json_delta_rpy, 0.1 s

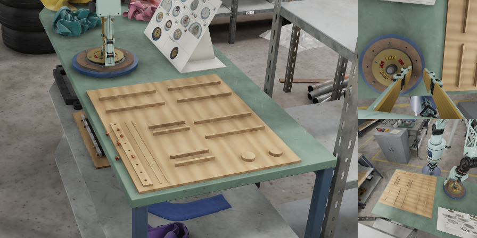R 419 626 70, 6 -9 -99, 54 -83 10, 42. Base. Camera 1235 -1117 919, -26 83 -50, 95 32 4

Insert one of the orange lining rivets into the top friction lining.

{"arm": {"position": {"x": 0.0, "y": 0.0, "z": 3.5}, "grip": 0.28}}
